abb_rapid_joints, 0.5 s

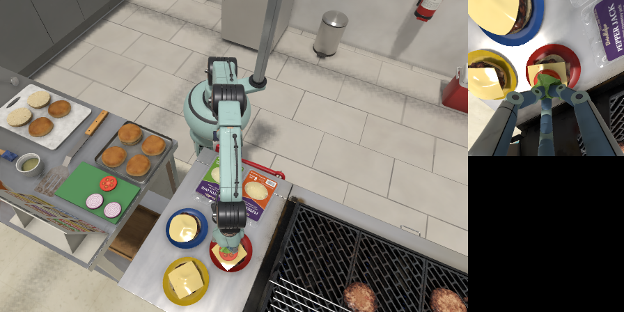R joints 18 51 51 1 73 -88, 632 -204 120, 0 -1 -100, 34 94 -1, 4, tips 0 -7 147, 9 6 146, -9 6 147. Torso joints 317. Base. Camera 901 -339 1121, -49 23 -84, 35 93 5
MoveAbsJ [17.8,51.4,51.4,0.9,73.2,-88.0], vmax, fine, tool0;
g_MoveTo 3.6;
Set_thumb [0.0,-7.4,147.0];
Set_index [9.4,6.3,146.4];
Set_middle [-8.7,6.2,146.7];
Set_torso [317.4];
Set_base [0.0,0.0,0.0];

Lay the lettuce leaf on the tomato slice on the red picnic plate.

MoveAbsJ [16.9,55.2,51.9,0.9,68.8,-87.5], vmax, fine, tool0;
g_MoveTo 7.7;
Set_thumb [0.0,-17.5,146.0];
Set_index [15.4,9.3,145.4];
Set_middle [-15.7,9.2,145.7];
Set_base [0.1,0.1,0.0];
